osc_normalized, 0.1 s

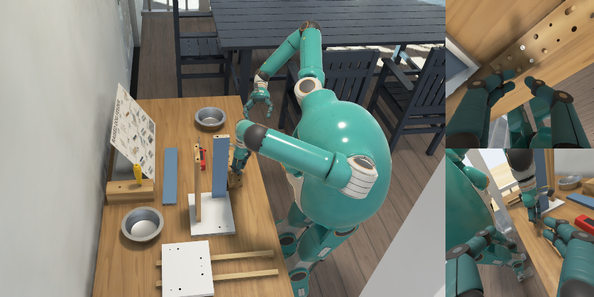R 203 -346 232, 25 92 -30, 90 -33 -28, 79, tips 0 -49 145, 12 48 147, -12 48 147. L 300 -177 79, -1 0 -100, -66 -75 0, 15, tips 0 17 146, 12 -16 147, -12 -15 147. Base. Camera 573 957 1283, -12 -72 -68, -99 13 4

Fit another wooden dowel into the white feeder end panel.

[0.000, 0.000, 0.000, 0.000, 0.000, 0.000, -0.27, 0.000, 0.000, 0.000, 0.000, 0.000, 0.000, 0.000, 0.000, 0.000, 0.001, -0.003, -0.033, 0.000, 0.000, 0.000, 0.77, 0.000, 0.000, 0.000, 0.000, 0.000, 0.000, 0.000, 0.000, 0.000, 0.000, 0.000, 0.000]
